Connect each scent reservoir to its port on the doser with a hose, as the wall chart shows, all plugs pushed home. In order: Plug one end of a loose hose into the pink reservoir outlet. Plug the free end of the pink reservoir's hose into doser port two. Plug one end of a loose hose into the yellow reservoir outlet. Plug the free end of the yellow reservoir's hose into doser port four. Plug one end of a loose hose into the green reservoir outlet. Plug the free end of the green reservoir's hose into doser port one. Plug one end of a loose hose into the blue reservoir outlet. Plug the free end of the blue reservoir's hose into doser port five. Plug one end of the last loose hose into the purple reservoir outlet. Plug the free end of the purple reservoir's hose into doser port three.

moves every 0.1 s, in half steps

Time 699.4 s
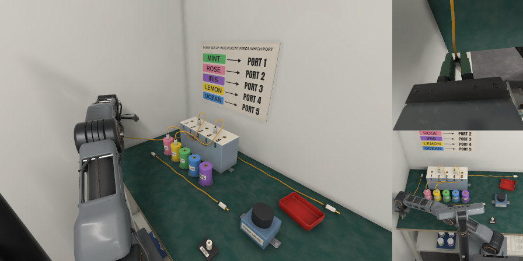C528 R405601437491599514559516421015e437553352

R504384492519480495500
R506382488519478495500
R507384487521478494500
R510386481522480492500
R514386479524482491500
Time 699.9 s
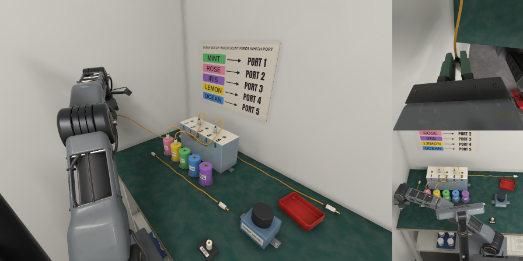C528 R406571434493595531574526438015e439540342

R515386475522482490500
R519386472523482487500
R523390468524486485500
R530394468526490484500
R544402469529498479500
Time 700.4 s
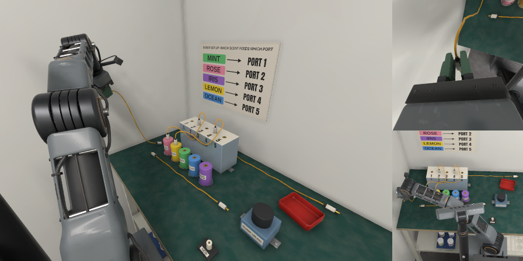C528 R412545427498588548583528452015e443528329

R558422476530510473500
R568478498527528470500
R573540520522542470500
R572582532516546472500
R571592524514542473500
